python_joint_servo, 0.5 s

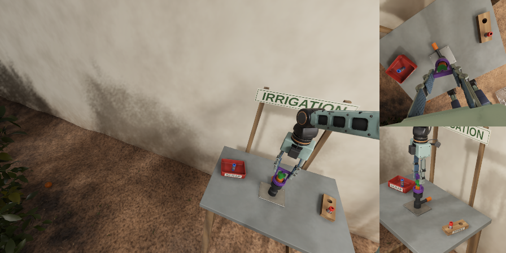R joints 29 50 46 87 -40 60 -139, 588 0 962, 0 -1 -100, -23 -97 1, 50. Torso joints 405. Base. Camera -3 173 1555, 72 34 -61, 43 -90 0
arm.servo_j([0.509, 0.871, 0.801, 1.520, -0.700, 1.052, -2.434])
arm.gripper.move(0.050)
torso.move(0.405)
base.move(0.000, 0.000, 0.000)

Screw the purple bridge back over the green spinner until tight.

arm.servo_j([0.361, 0.786, 0.547, 1.525, -0.477, 0.963, -1.430])
arm.gripper.move(0.038)
